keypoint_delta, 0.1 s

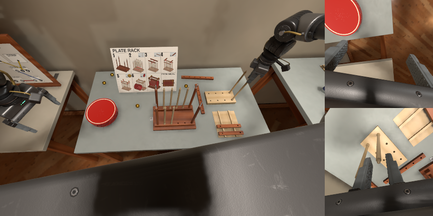R 483 555 487, 0 100 -1, -47 -1 -88, 26. L -439 441 210, 0 100 0, -33 0 -94, 110. Base. Head -11 61. Camera 1574, 0 88 48, 100 0 0

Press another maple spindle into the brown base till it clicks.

R500520499488500480512501525 L500500500 B500500500
